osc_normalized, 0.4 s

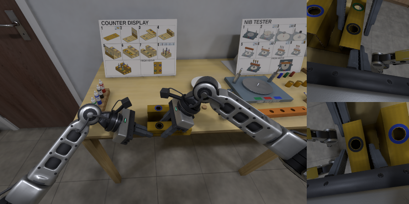R 387 -39 807, -2 50 -87, 100 4 0, 50. L 368 16 800, 3 -83 -56, -100 -4 0, 2. Base. Head 0 45. Camera 122 0 1205, 71 0 -70, 0 -100 0

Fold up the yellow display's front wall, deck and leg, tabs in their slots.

[-0.035, -0.098, 0.186, 0.000, 0.000, 0.000, 0.08, -0.003, -0.002, 0.000, 0.000, 0.000, 0.000, 1.00, 0.000, 0.000, 0.000, 0.000, 0.000]
